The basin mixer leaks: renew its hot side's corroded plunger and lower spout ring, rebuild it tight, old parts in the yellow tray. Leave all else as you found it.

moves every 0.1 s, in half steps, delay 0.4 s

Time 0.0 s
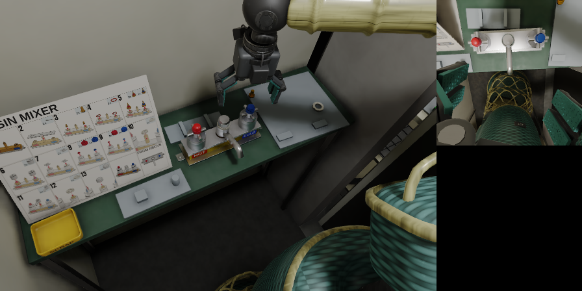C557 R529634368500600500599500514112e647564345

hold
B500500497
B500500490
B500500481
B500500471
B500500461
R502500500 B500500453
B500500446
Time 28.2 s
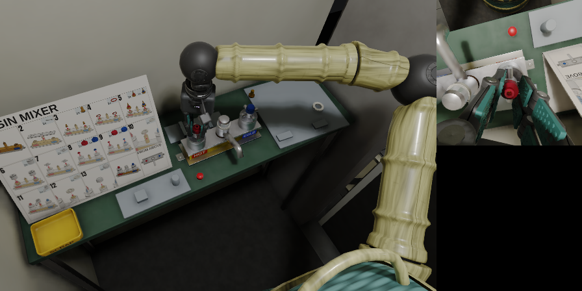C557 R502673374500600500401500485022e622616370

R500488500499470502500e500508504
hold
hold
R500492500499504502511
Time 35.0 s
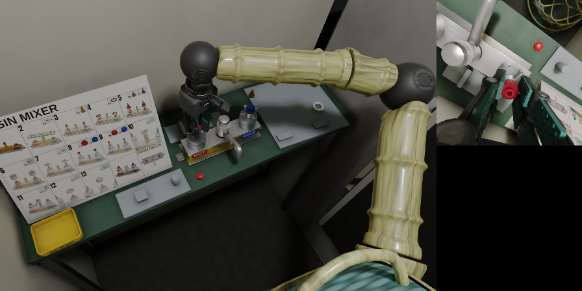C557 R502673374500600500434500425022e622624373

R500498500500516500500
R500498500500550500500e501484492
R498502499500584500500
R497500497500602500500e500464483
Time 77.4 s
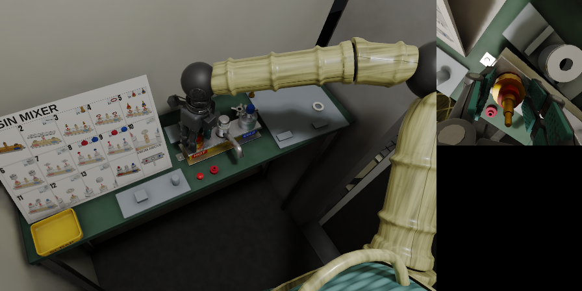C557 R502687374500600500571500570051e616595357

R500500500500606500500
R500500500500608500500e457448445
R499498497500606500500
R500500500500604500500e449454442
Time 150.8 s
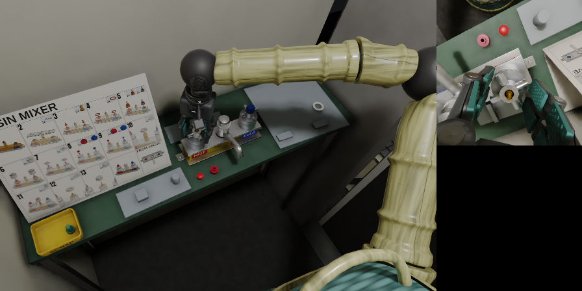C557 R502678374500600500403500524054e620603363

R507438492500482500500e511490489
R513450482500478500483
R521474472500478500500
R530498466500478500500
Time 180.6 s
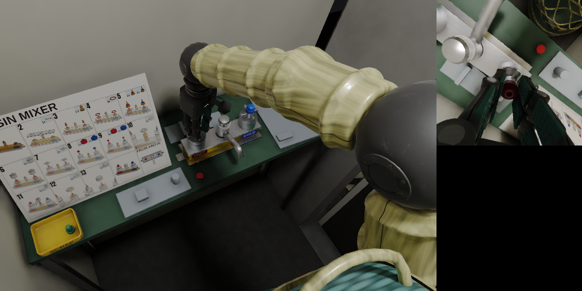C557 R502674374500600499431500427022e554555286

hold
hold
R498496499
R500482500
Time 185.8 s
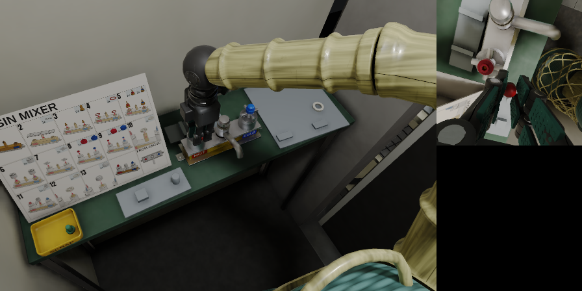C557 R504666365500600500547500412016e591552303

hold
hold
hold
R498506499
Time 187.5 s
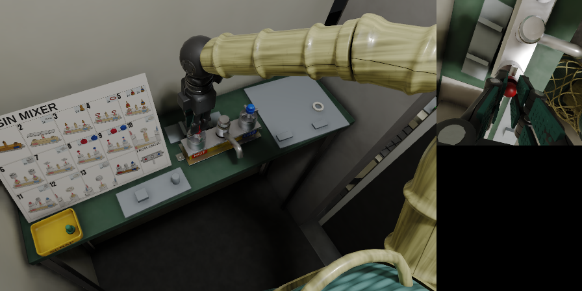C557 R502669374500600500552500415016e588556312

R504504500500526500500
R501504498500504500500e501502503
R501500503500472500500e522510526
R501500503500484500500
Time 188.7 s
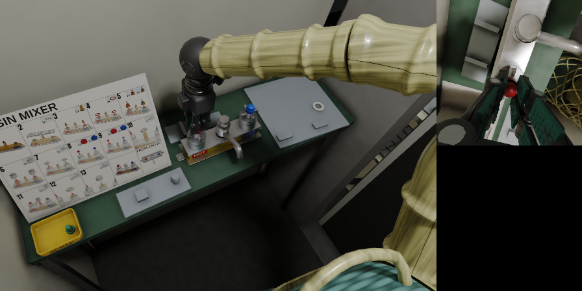C557 R502670374500600500548500412016e586556311

R500514500
R500520500
R500526500
hold
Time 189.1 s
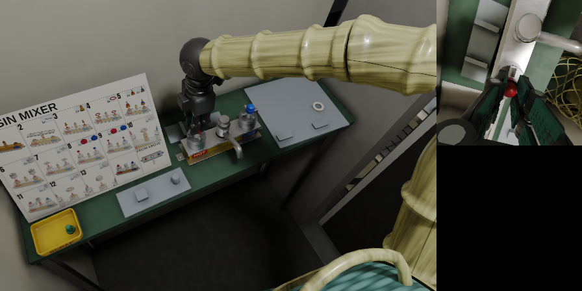C557 R502671374500600500548500412016e586556311

R500528500
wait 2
R500520500e500506511
R500512500
R500504500
R500498500
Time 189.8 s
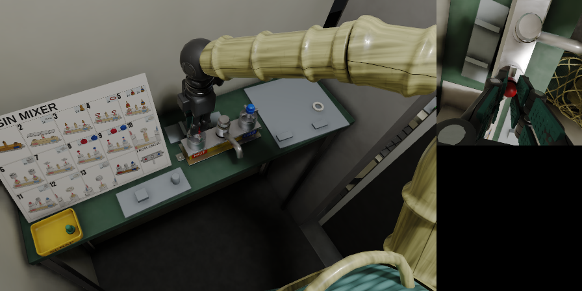C557 R502671374500600501548501412016e586556311

R498496499
hold
hold
R500500500
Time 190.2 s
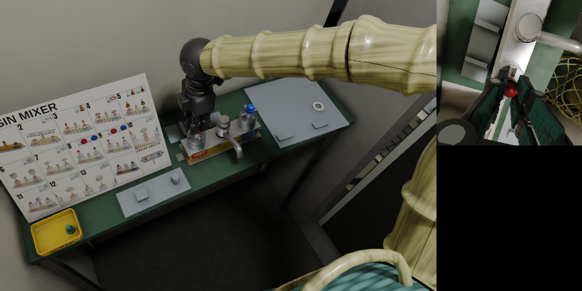C557 R502671374500600500548500412016e587556311

hold
R500502500
R500506500
R500512500
R500518500
R500526500
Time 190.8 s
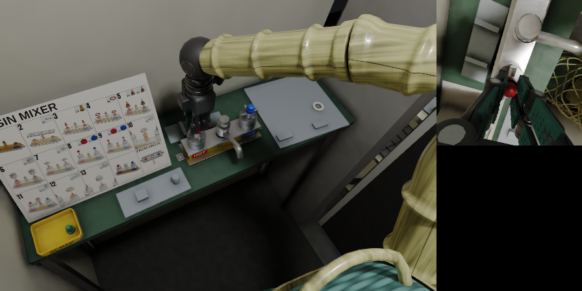C557 R502670374500600500548500412016e586556311

R500532500
R500534500
hold
hold
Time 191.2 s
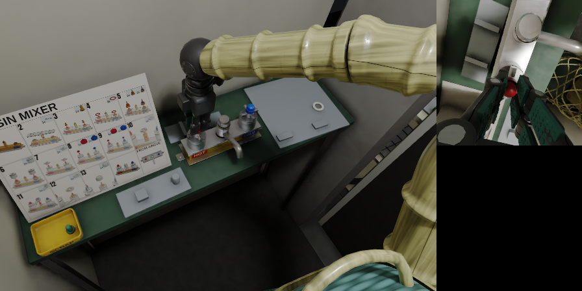C557 R502671374500600500548500412016e586556311

R500524500
R500514500
R500506500e504502506
R500498500
R500496500
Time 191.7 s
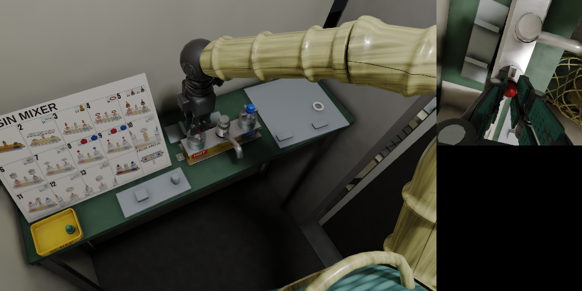C557 R502671374500600500548500412016e586556311

hold
hold
R500496500500502500514
hold
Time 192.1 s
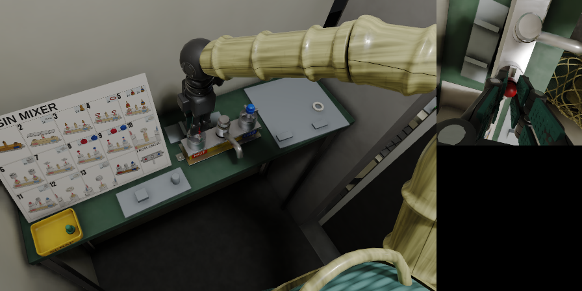C557 R502671374500600500548500412016e587556312

hold
hold
R498494499
R500480500500502500500
R509474504500514500500
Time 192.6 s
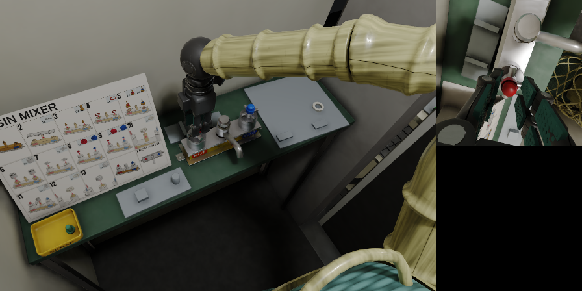C557 R502670374500600500547500412030e587556311

R524476511500534500500
R543484523500556500516e496486466
R562490534500576500500e491486462
R569502537500582500500e482488463
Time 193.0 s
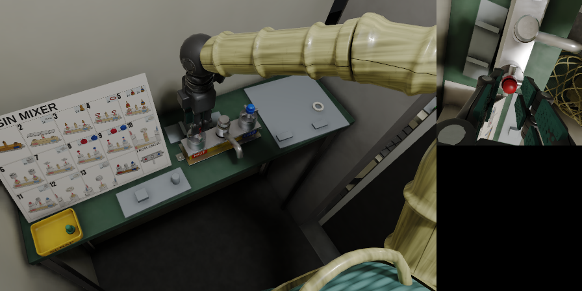C557 R502668374500600500545500411030e587556310

R561514532501574498500e473492470
R541524522501560498500e467498481
R521528512501546498500
R509520504501528498500
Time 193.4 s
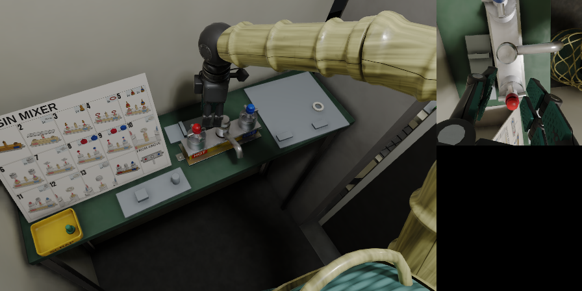C557 R513665380499600500499500400046e586553303

R502508501500512500500
R500502500
hold
hold
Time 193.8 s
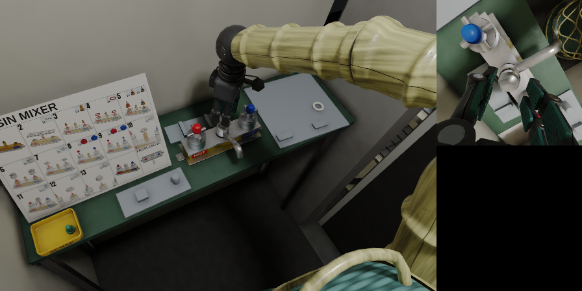C557 R521670385500600500457500410046e578552299

R499512497
R501524496
R503530499
R500526500
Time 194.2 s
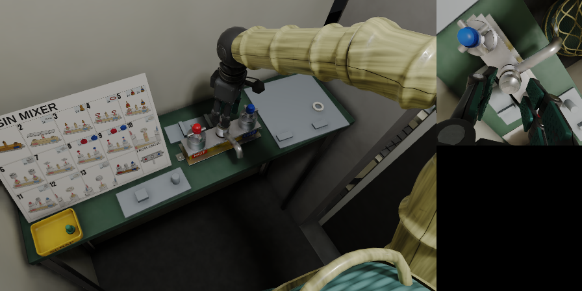C557 R521670385500600500456499410046e578552299

R500516500
hold
hold
R500498500500500500476
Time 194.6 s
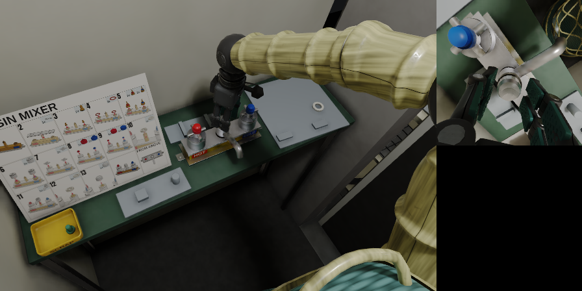C557 R521675384500600499456499410046e577553300

hold
hold
R500500500
hold
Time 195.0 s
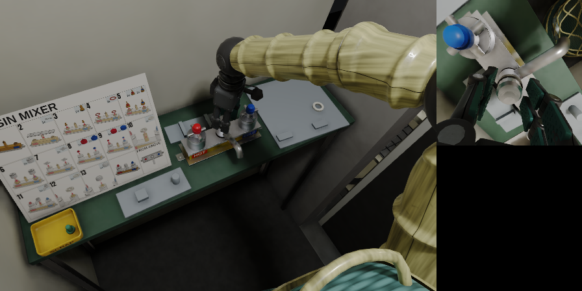C557 R521677384500600499456499410045e577553301

hold
R500500500502452501500e543504527
R500500500502406501500e583510553
R500500500500392500500e592516561
R500500500500392500500
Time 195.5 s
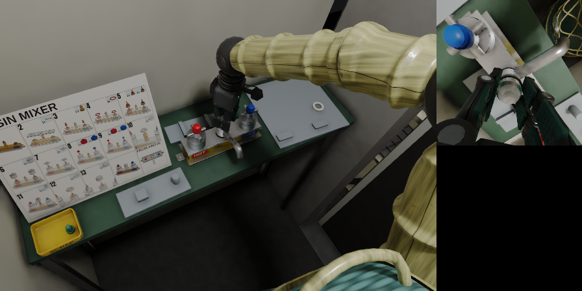C557 R521677384500600499456499410032e577553301

R498500499499390502500e590530562
R499500497499392502500e586536565
R499500497499392502500
R499500497499390502500e578546564
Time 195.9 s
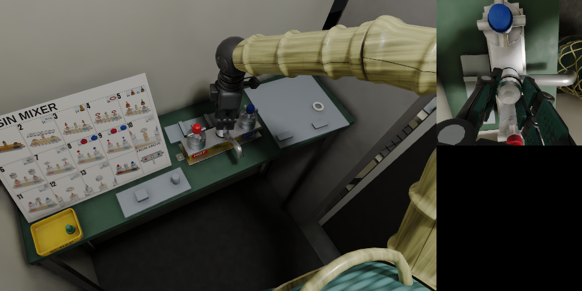C557 R521677384501600500520499402031e590555310

R499500497499392502500
R501500498497394501500e568556562
R501500498497392501500
R501500498497392501500e554558555
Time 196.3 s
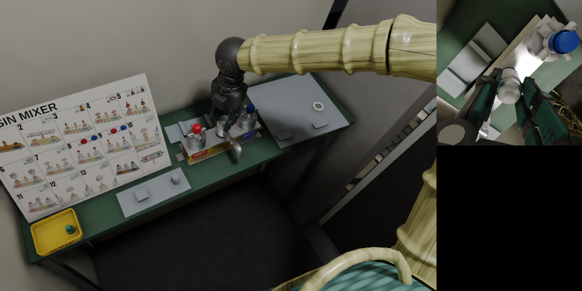C557 R521676385501600501586499450031e607562323

R501500498497390501500
R501500498498392499500e543558551
R501500498498392499500
R501500498498390499500e530556544
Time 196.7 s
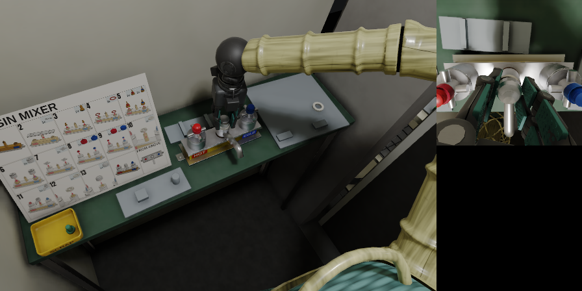C557 R521676385500600501592500539031e624576338

R501500498498392499500
R501500498498392499500e522552536
R501500498498392499500
R501500498498392499500e518550532
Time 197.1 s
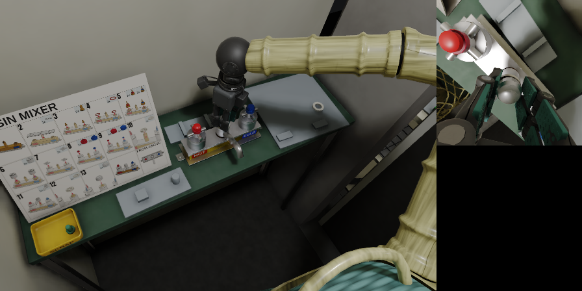C557 R521676385500600501542500591031e630585346

R501500498500394500500
R501500498500392500500e511546528
R501500498501392498500
R500500500500394500500e508542524
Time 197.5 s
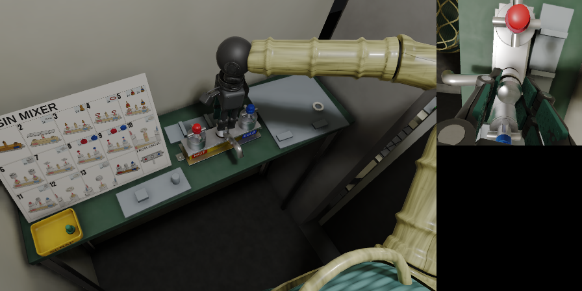C557 R521676384500600500452500588031e636599355

R500498500500396500500
R500498500500398500500e505538519
R500498500500398500500
R500498500502398501500e502534518
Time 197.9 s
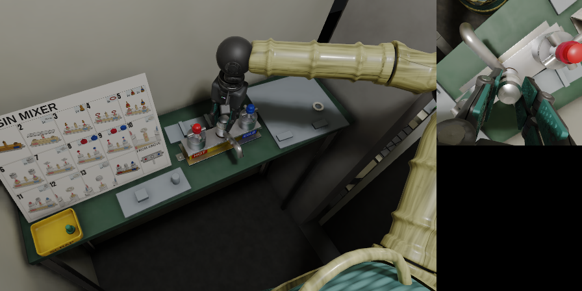C557 R521676384500600500406500535031e638606360

R500498500502428501500
R500498500500472500500
R498498499500494500500
hold
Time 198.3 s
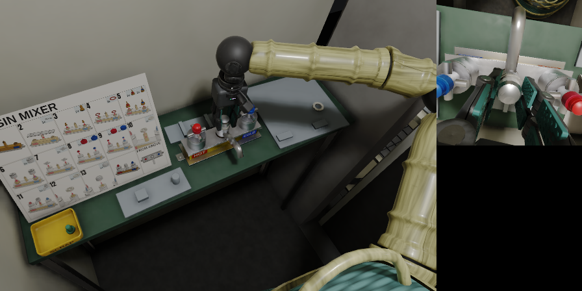C557 R521676384500600500414500449031e640617365

R498498499500500500511
R500500500500504500500
R500500500500508500500
R499500497500538500500
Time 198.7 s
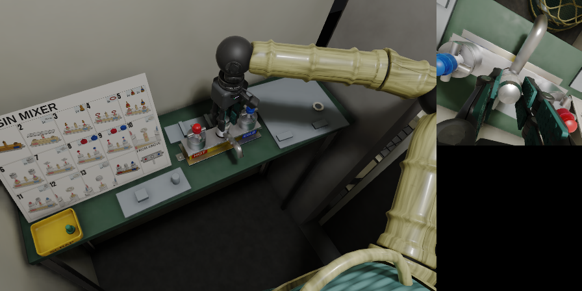C557 R521676384500600500421500438031e640618366

R499500497500578500500e498476489
R499498497500600500500
R500500500500604500500e496466481
R500500500500604500500
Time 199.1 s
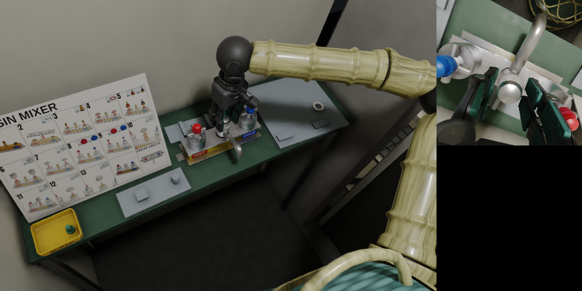C557 R521676385500600499417500444043e640617365

R500500500500604500500e493464480
R498498499501606498500
R498498499501606498500e488458476
R500498500500606500500
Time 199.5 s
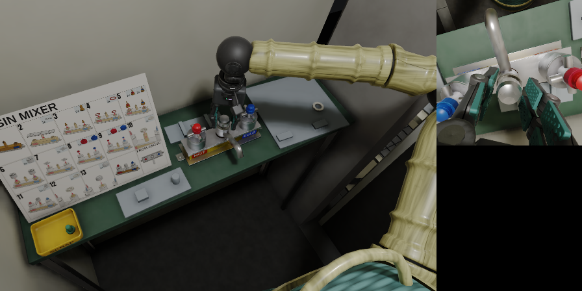C557 R521676384500600500401500515043e639610362

R500500500500606500500e488458474
R500498500500606500500
R498498499500604500500e482454469
R499498497500604500500
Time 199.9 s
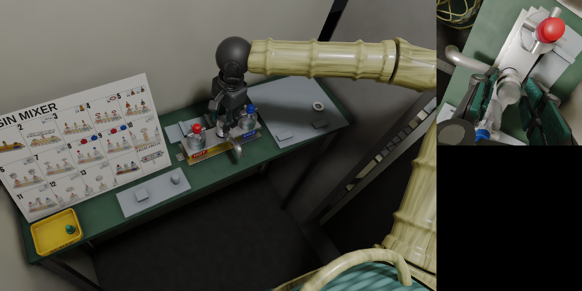C557 R521676384500600500443500582043e637602357

R500500500500606500500e475452465
R500498500500604500500
R500500500500606500500e468452460
R501498498500606500500
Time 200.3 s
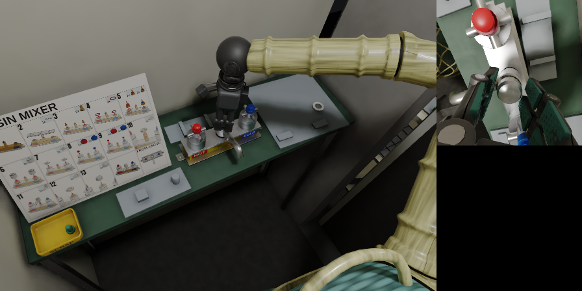C557 R521676384500600500531500595043e632589349

R501498498498604499500e459450456
R498498499498604499500e455450455
R498500499501604498500e448450450
R500500500501606498500
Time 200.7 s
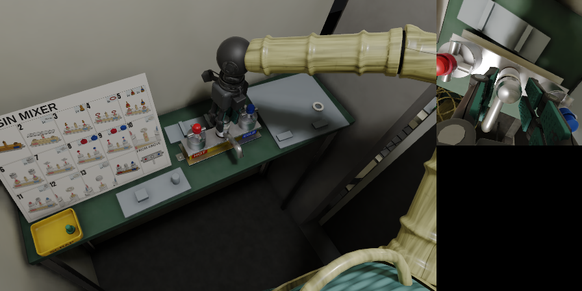C557 R521676384500600500590500544043e625578340

R500498500500604500500e440454445
R498498499500606500500e438458444
R500500500500606500500
R500500500500606500500e425464439
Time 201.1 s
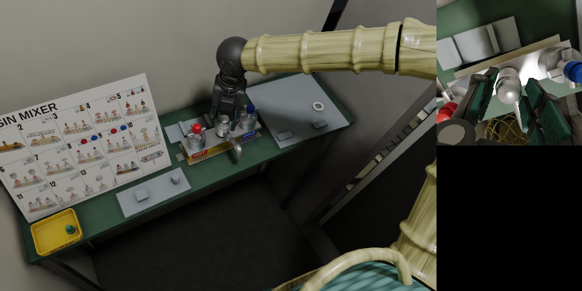C557 R521676384500600500594500465043e614567329

R499498497501604498500e424468441
R501500498501604498500
R500500500500602500479e416480440
R498498499500574500500
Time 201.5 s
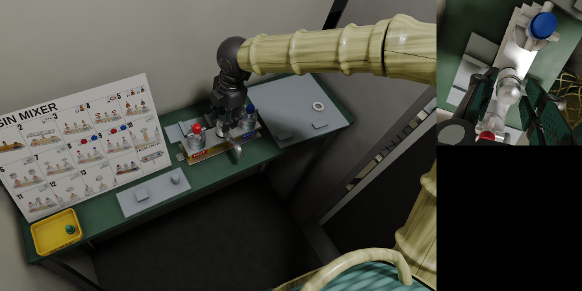C557 R521676384500600499539500408043e599558316

R500498500500534500500
R501500498500478500500e521502512
R501500498501424498500e566510545
R501500498500396500500
